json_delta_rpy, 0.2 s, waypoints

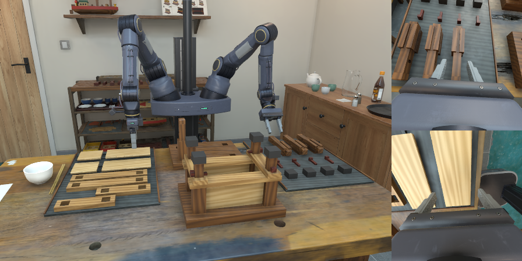R 429 -322 77, 0 0 -100, -100 0 0, 103. L 426 376 84, 71 0 -70, 0 -100 0, 50. Base. Camera 1673 -254 562, -93 16 -34, 18 98 0

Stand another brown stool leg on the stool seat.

{"right": {"position": {"x": 0.5, "y": -0.2, "z": -0.5}, "rotation": {"roll": 0.1, "pitch": 0.2, "yaw": 0.5}}, "left": {"position": {"x": 4.9, "y": -0.9, "z": -10.0}}, "base": {"forward": 0.1, "left": 0.1, "turn_left": 0.0}}
